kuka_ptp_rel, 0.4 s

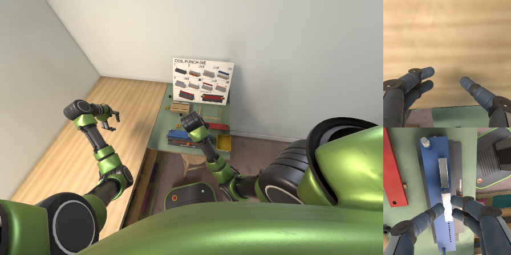R joints -26 -1 127 -26 -97 -144, 436 -94 111, -4 2 -100, -94 34 5, 8, tips 0 -12 145, 12 13 147, -12 13 146. L joints 21 20 101 30 -93 138, 591 357 126, 0 0 -100, 87 -50 0, 40, tips 0 29 145, 12 -28 147, -12 -29 146. Torso joints 601. Base. Head -12 60. Camera 99 -13 790, 49 -11 -87, -21 -98 0

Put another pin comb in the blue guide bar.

R: PTP_REL {A1 -1.19, A2 0.28, A3 -1.98, A4 -2.41, A5 -0.07, A6 0.97}
R: GRIP(0.0)
L: GRIP(40.0)
